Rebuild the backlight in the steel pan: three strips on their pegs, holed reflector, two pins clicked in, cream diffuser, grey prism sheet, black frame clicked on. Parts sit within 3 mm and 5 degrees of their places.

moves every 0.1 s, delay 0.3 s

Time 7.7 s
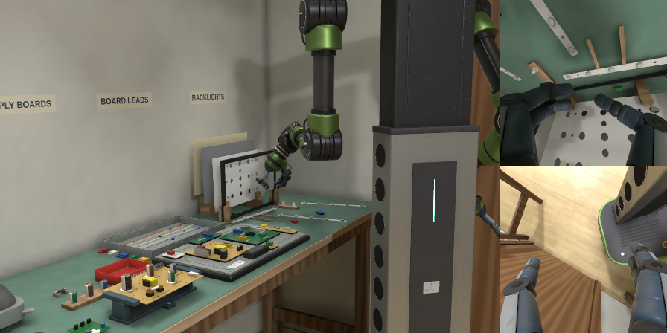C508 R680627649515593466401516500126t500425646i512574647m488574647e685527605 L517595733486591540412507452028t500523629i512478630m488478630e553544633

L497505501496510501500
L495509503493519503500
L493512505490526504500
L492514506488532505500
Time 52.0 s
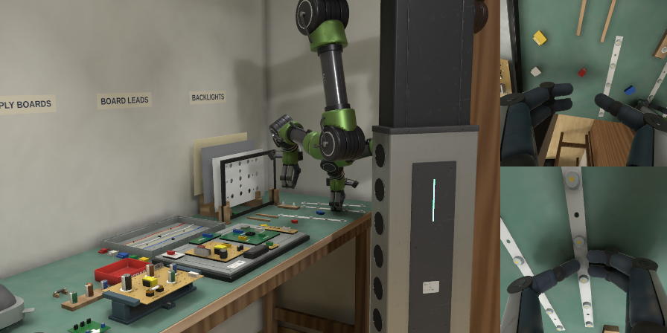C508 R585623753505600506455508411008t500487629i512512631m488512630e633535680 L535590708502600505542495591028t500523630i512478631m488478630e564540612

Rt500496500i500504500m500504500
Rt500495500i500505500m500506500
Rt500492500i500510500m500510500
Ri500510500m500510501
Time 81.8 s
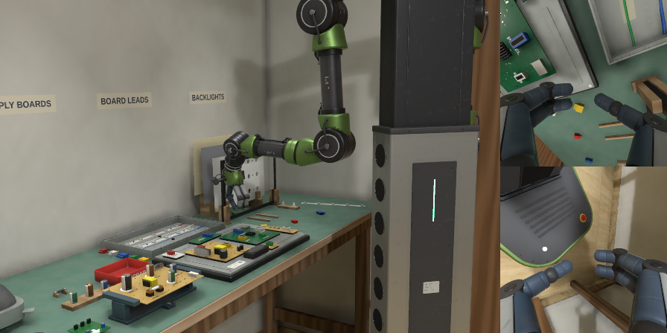C508 R641680661433574502429435527028t500477629i512522631m488522631e659543645 L491605688513599489460516590028t500523630i512478631m488478631e561543628

L556506554499522494500
L554506557500521495500
L554507560500520497500
L554507563501519498500
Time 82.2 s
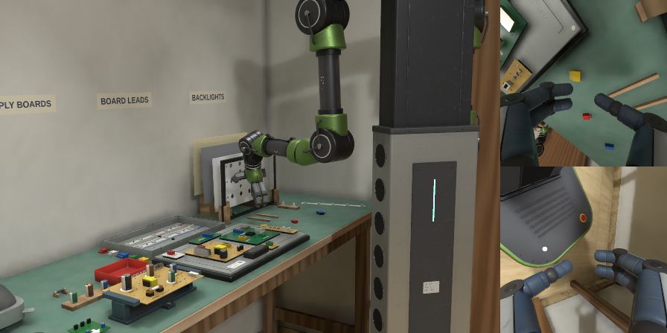C508 R641680661433574502429435527028t500477629i512522631m488522631e659543645 L510606703516597483485519597028t500523630i512478631m488478631e557543629

L554507565502517500500
L554506565503515502500
L554505564504513503500
L554505563505511504500
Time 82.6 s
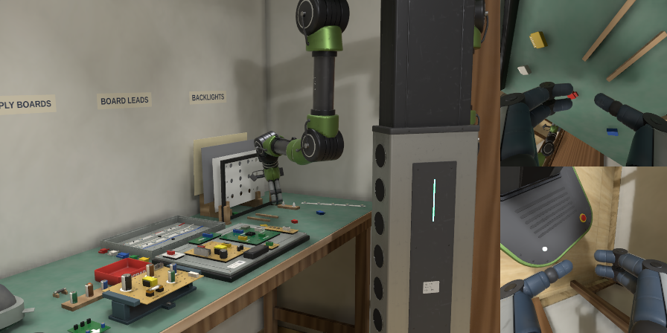C508 R641680661433574502429435527028t500477629i512522631m488522631e659543645 L526608722514597479507520598028t500523630i512478631m488478631e551544638

L554504562507510505500
L554503561508508504500
L554503559509507504500
L553502559510506503500
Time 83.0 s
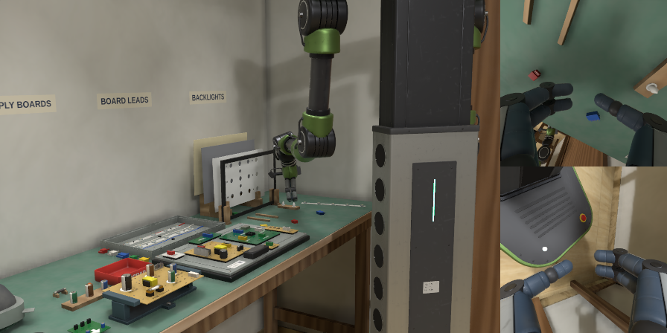C508 R641680662433574502429435527028t500477629i512522631m488522631e659543645 L543610742507598481519517597028t500523630i512478631m488478631e550542651

L553503558511506502500
L551502557512506501500
L550502554512505501500
L544501546512504500500
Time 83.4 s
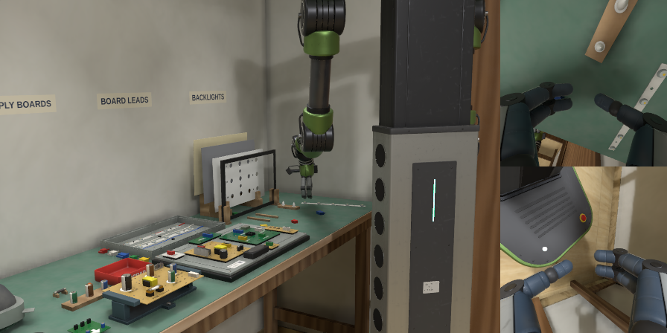C508 R641680662433574502429435527028t500477629i512522631m488522631e659543645 L559612761502600490525509596028t500523630i512478631m488478631e553539665

L535500536510503500500
L523499523
L512499512
hold
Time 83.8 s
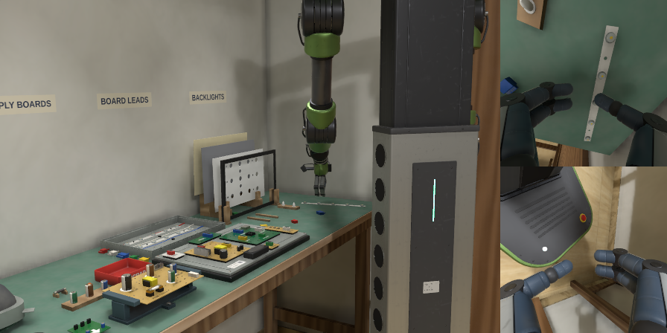C508 R641680662433574502429435527028t500477629i512522631m488522631e659543645 L573613777501600502530498595028t500523630i512478631m488478631e558534677

hold
hold
hold
hold
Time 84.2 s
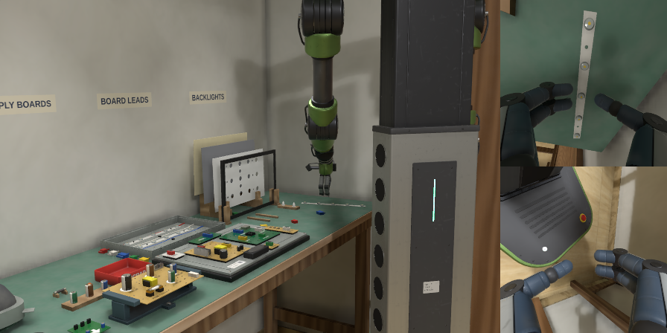C508 R641680662433574502429435527028t500477629i512522631m488522631e659543645 L576612781501600505531495595028t500523630i512478631m488478631e559532679

L500499499
hold
L499499499
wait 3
L500506499501501500500
L499513498
L499521498
L499525498500501500500
L499523498500501499500
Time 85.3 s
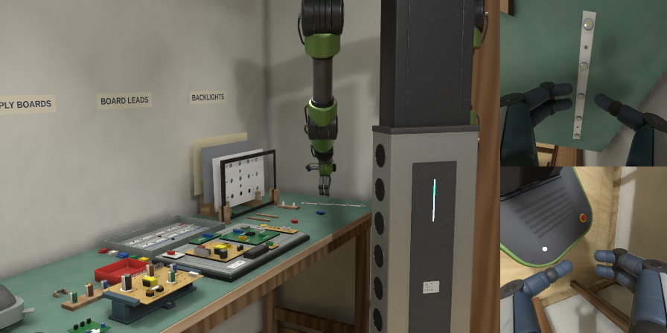C508 R641680662433574502429435527028t500477629i512522631m488522631e659543645 L576614781501600505531495595028t500523630i512478631m488478631e559532680

L499519499
L499513499
L500509499
hold
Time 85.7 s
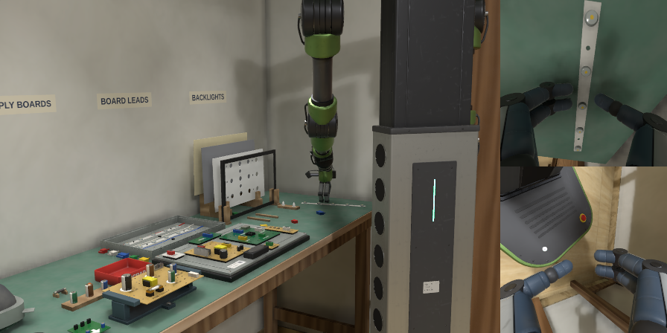C508 R641680662433574502429435527028t500477629i512522631m488522631e659543645 L576621781502600505532494594028t500523630i512478631m488478631e559530683

hold
hold
hold
Lt500495499i500504500m500504500
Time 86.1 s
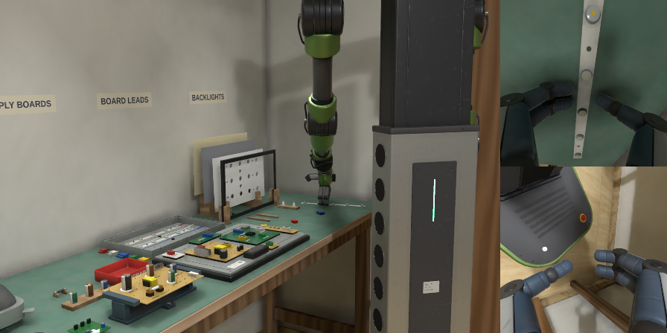C508 R641680661433574502429435527028t500477629i512522631m488522631e659543645 L576623781502600505533494594028t500523630i512478630m488478630e559529685

Li500505500m500505500
Lt500495500
Lt500495500i500504500m500504500
Li500504501m500504501
Lt500495500i500504500m500504500
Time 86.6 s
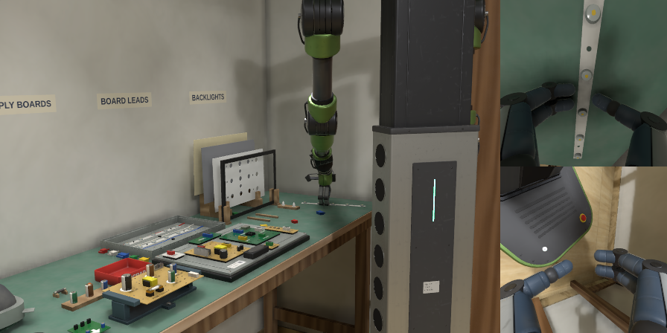C508 R641680662433574502429435527028t500477629i512522631m488522631e659543645 L576624781502600505533494594020t500518629i512482630m488482630e559529685

Lt500495500i500504500m500505500
Lt500495500i500505500m500505500
Lt500495500m500505500
Lt500499499i500501499m500501499
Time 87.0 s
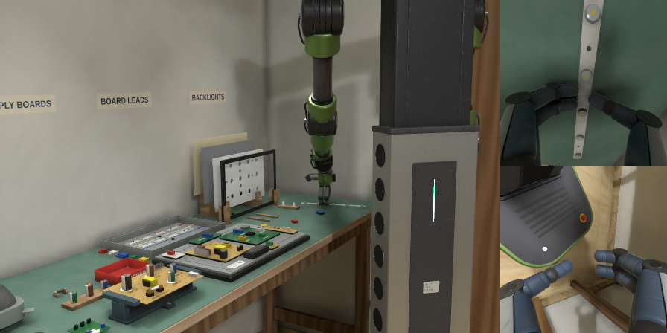C508 R641680662433574502429435527028t500477629i512522631m488522631e659543645 L576624781502600505533494594010t500513629i512486630m488486630e559529685

Lt500496497i500503498m500503498
Lt500494495i500504497m500505497
Li500505497
Lt500493496
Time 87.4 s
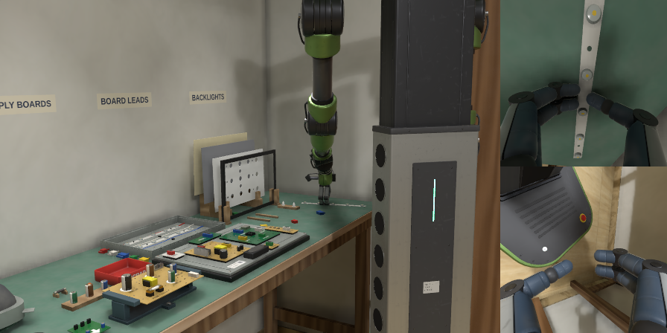C508 R641680661433574502429435527028t500477629i512522631m488522631e659543645 L576623781502600506532494594009t500513630i512487631m488487631e559529685

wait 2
L500498498
L499495498
L499486498
L498476497499500501500
L494469489498504502500
L488466477496508503500
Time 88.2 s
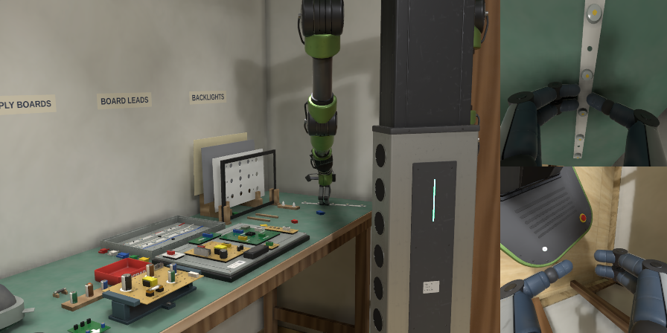C508 R641680662433574502429435527028t500477629i512522631m488522631e659543645 L576623780502600505533494594009t500513629i512487630m488487631e559530684

L479468461493515505500
L471472446491521506500
L465477435489526507500
L463480429488529508500
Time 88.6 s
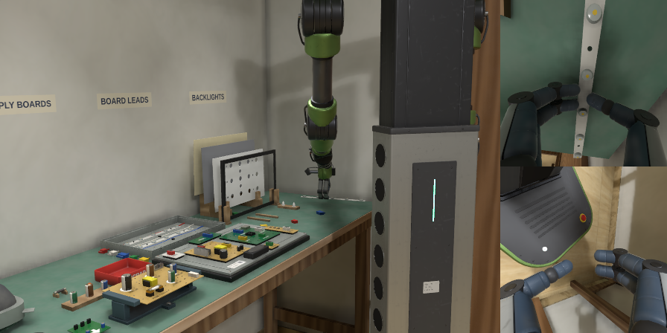C508 R641680662433574502429435527028t500477629i512522631m488522631e659543645 L574614777500600503537497593009t500513629i512487630m488487631e557535675

L461482427487529508500
L459483427488529509500
L457486428489527510500
L455489428491526511500
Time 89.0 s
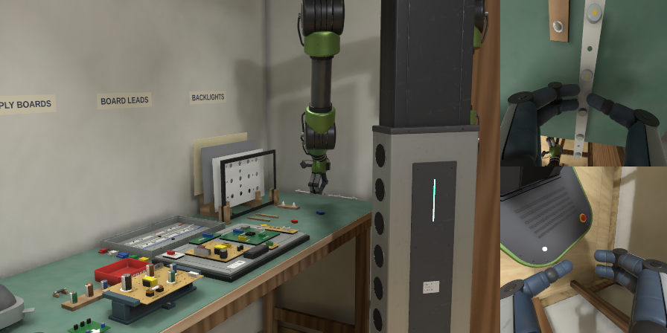C508 R641680661433574502429435527028t500477629i512522631m488522631e659543645 L563607757492599493560511579009t500513629i512487630m488487631e553540659

L453491428492525512500
L452493429493525512500
L451493429494524512500
L451494429494524512500
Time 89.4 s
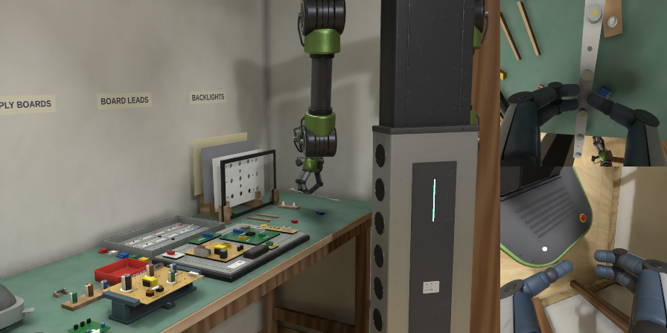C508 R641680662433574502429435527028t500477629i512522631m488522631e659543645 L549602734478597487578525557009t500513629i512487630m488487631e552543643

L451494429494524512500
L450494431494524512500
L446496435495524510500
L441498441496523508500
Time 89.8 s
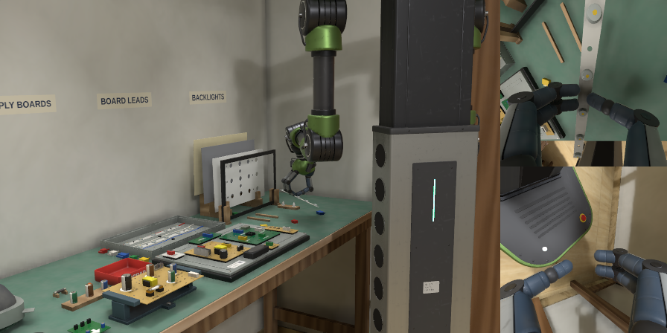C508 R641680661433574502429435527028t500477629i512522631m488522631e659543645 L534600712463592489586538533009t500513629i512487630m488487631e554543625

L435501448497523506500
L430503454498522504500
L426505458499522502500
L423506460499522501500
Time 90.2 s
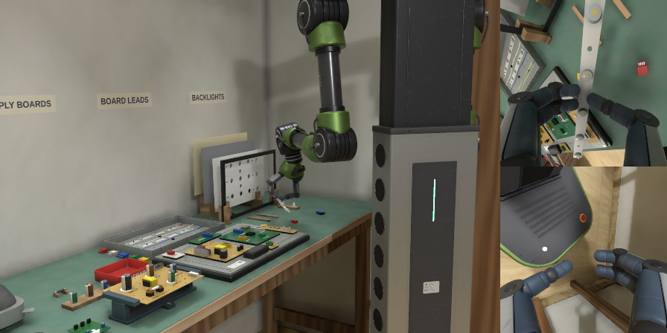C508 R641680661433574502429435527028t500477629i512522631m488522631e659543645 L516599693452588497587548509009t500513629i512487630m488487631e563541614

L422506461499522501500
L422507462499522501500
L423508463498521499500
L424511466497520496500
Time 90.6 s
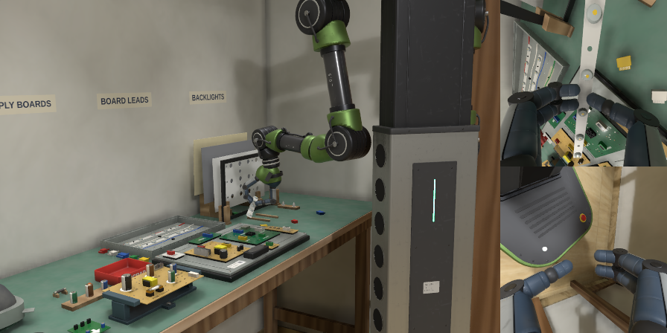C508 R641680661433574502429435527028t500477629i512522631m488522631e659543645 L490600679451587509585550485009t500513629i512487630m488487631e569541621

L427515471495518491500
L431520477493516487500
L435523482491513484500
L440523486490511483500
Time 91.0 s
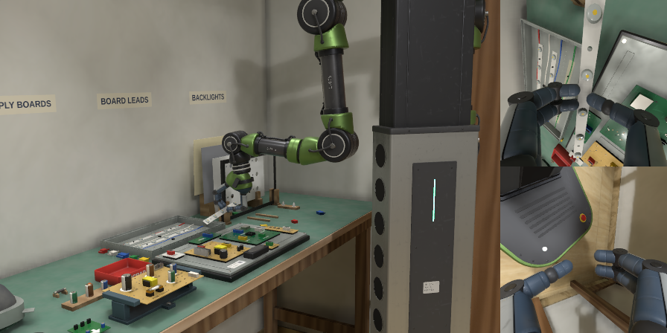C508 R641680661433574502429435527028t500477629i512522631m488522631e659543645 L467603668458589518582546465009t500513629i512487630m488487631e557544633

L452518489491509485500
L465513492493507489500
L480507495496504493500
hold
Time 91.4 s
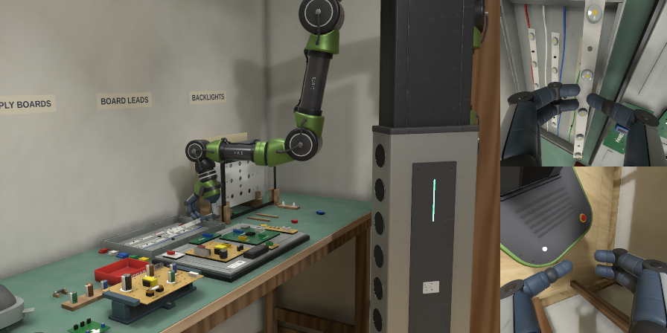C508 R641680661433574502429435527028t500477629i512522631m488522631e659543645 L450610664474595515582530452009t500513629i512487630m488487631e529540641

hold
hold
hold
hold
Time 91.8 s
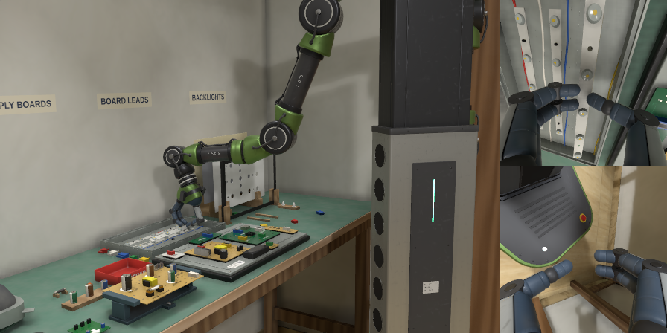C508 R641680661433574502429435527028t500477629i512522631m488522631e659543646 L443613662483598511582521447009t500513629i512487630m488487631e520537643

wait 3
L502499500
hold
hold
L501503500498500498500
L500506500496500495500
L499511501493500490500
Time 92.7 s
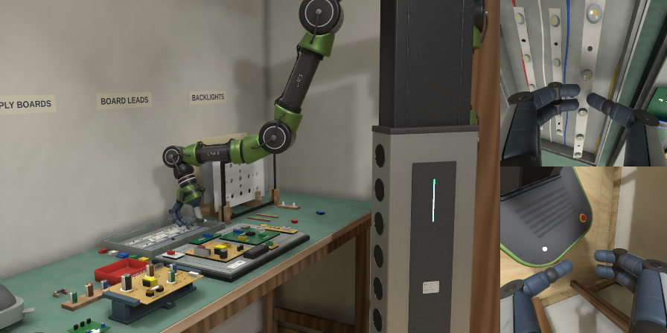C508 R641680661433574502429435527028t500477629i512522631m488522631e659543645 L443613662483598511582521447009t500513629i512487630m488487631e520537643

L499515501490500487500
L499517501489500486500
L500516501490500487500
L502513500493500490500
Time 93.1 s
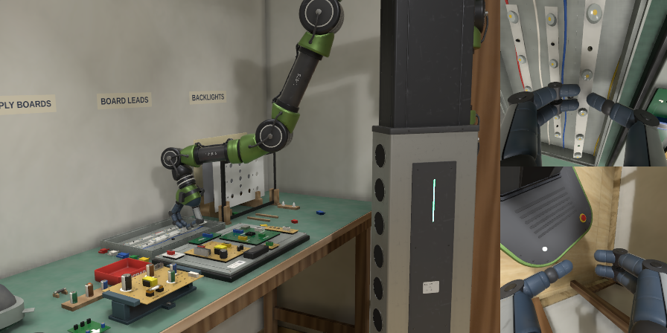C508 R641680661433574502429435527028t500477629i512522631m488522631e659543645 L443616663491599505583510446009t500513629i512487630m488487631e513534646

L503509500
L503506499498500497500
L502504499
hold
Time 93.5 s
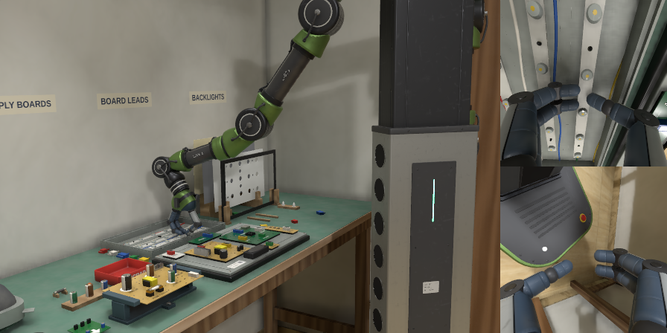C508 R641680662433574502429435527028t500477629i512522631m488522631e659543646 L443622663503600496584495446009t500513629i512487630m488487631e499525651

hold
hold
hold
L500499500t500495498i500504499m500504498
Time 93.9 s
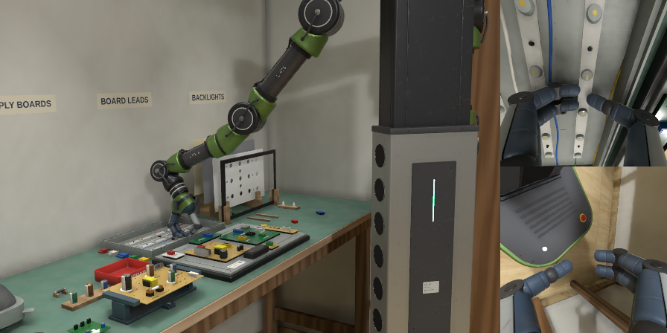C508 R641680661433574502429435527028t500477629i512522631m488522631e659543646 L443623663504600496584494446009t500513629i512487630m488487631e497523652

L500498500t500498499i500501499m500502499
L499494500500500501500t500501500i500499500m500499500
L498490501501500502500t500502500i500498500m500498500
L499484500504500506500t500504500i500496500m500496500
L501479500507500511500t500506500i500494500m500494500
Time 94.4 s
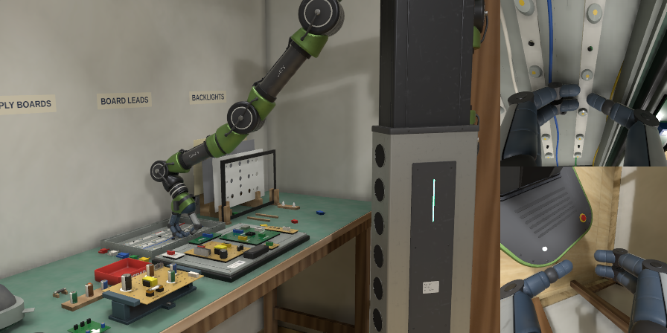C508 R641680662433574502429435527028t500477629i512522631m488522631e659543646 L443623663504600496584494446009t500513629i512487630m488487631e497523652

L503475498509500514500t500508500i500493500m500493500
L504475498510500516500t500507500
L503478498510500514500
L503485499507500510500m500498500
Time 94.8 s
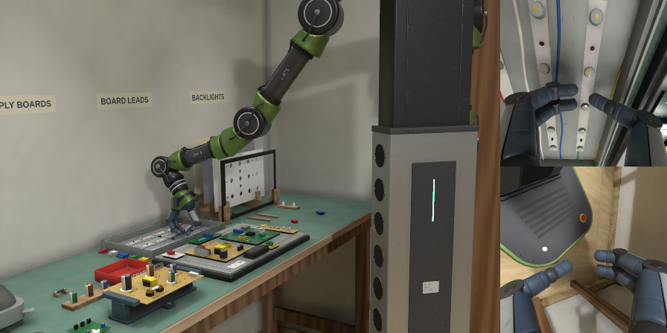C508 R641680662433574502429435527028t500477629i512522631m488522631e659543646 L442618663497600500584502446018t500518629i512483630m488483631e508531648

hold
hold
hold
hold
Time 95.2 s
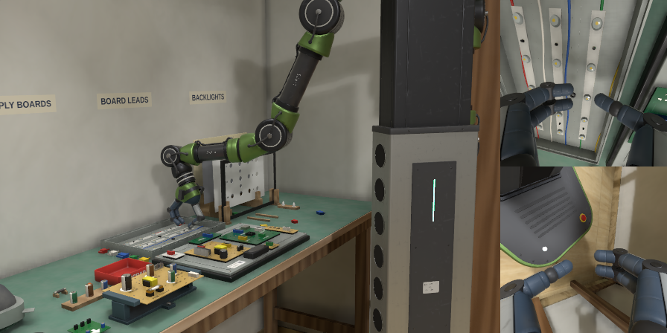C508 R641680661433574502429435527028t500477629i512522631m488522631e659543645 L443612663483598509582519447028t500523630i512479630m488478631e519537644

hold
R501499499 L501498499
R501493500e500493502 L501492499e500493500
R500485499e501485502 L501484499e500484500
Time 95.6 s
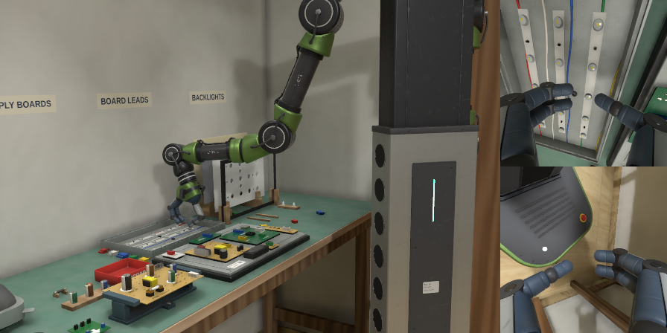C508 R641680661433574502429435527028t500477629i512522631m488522631e659543645 L443612663482598510582520447028t500523630i512478630m488478631e520537644

R500476500e500476500 L500475499e500476500
R500471499e499472497 L501470499e500472500
R501471500e500471502 L501471500e500471500
R501478499e501477505 L501477500e500476500
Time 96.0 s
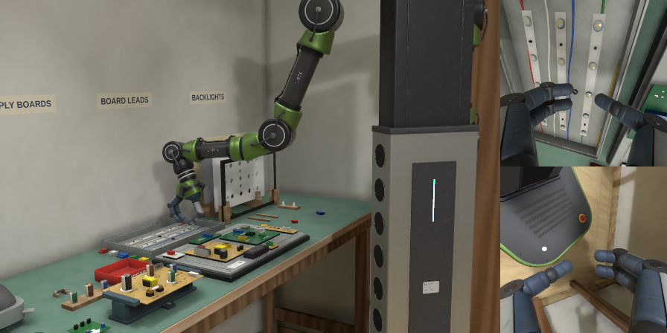C508 R641676661433574502429435527028t500477629i512522631m488522631e659540645 L443608663482598510582520447028t500523630i512478630m488478631e520534644

R501487500
hold
hold
L501498499
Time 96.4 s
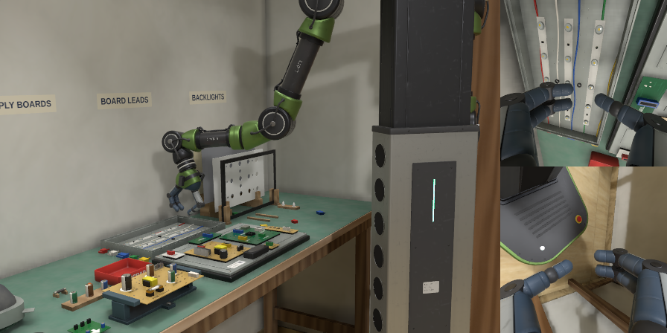C508 R641668661433574502429435527028t500477629i512522631m488522631e659532646 L443600663482598510582520447028t500523630i512478630m488478631e520526644

hold
hold
hold
R501500500 Lt500501501i500498501m500499501
